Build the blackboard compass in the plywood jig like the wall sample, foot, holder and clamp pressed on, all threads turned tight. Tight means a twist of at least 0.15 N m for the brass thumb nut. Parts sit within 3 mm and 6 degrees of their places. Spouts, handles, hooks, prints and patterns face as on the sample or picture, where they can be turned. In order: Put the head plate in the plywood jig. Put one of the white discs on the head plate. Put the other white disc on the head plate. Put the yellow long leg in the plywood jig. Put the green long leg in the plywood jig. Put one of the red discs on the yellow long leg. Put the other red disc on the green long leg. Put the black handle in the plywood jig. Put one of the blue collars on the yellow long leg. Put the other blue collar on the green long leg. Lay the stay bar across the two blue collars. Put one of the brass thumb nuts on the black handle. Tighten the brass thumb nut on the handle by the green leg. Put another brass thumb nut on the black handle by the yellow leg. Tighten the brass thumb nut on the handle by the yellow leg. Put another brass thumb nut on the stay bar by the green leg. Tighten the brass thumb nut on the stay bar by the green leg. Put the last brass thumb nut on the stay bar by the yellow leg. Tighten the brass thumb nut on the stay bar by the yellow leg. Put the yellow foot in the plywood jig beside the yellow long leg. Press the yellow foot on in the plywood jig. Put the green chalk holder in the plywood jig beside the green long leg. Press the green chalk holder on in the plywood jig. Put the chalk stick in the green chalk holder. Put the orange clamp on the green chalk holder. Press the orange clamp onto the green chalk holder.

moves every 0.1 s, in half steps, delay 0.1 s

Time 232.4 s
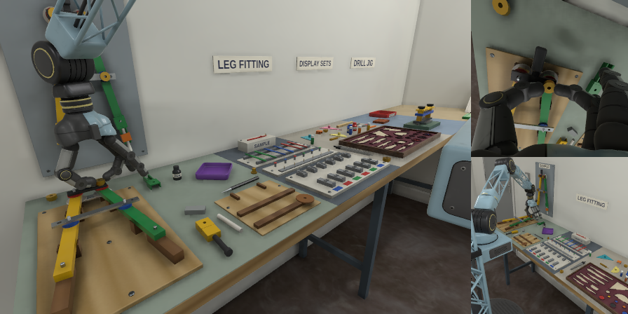C519 R412561389503600504565494576016t500479658i530599675m500518659r470599675e501433345

R497502500500558500500
R500502500500556500500
R500502500500536500500
hold
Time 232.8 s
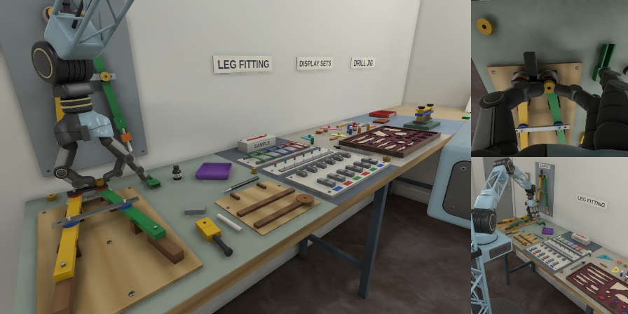C519 R412561388504600503587495549016t500479658i530599675m500518659r470599675e500435342

R499502501
R499502501500502500500
hold
hold
